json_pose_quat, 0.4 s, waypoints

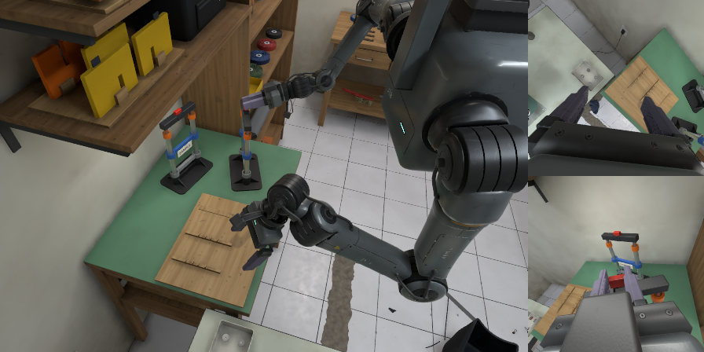R 455 -403 361, 94 20 -28, 18 -98 -11, 29. L 408 201 372, 42 5 -90, 36 -93 11, 94. Base. Camera 370 645 1088, 0 -69 -73, -100 -5 5
{"right": {"position": [0.455, -0.403, 0.361], "rotation": [0.097, -0.798, -0.039, -0.594], "gripper": 0.029}, "left": {"position": [0.408, 0.201, 0.372], "rotation": [0.016, 0.956, 0.193, 0.218], "gripper": 0.094}, "base": [0.000, 0.000, 0.000]}

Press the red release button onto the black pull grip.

{"right": {"position": [0.455, -0.403, 0.357], "rotation": [0.101, -0.806, -0.037, -0.582], "gripper": 0.000}, "left": {"position": [0.408, 0.202, 0.372]}}
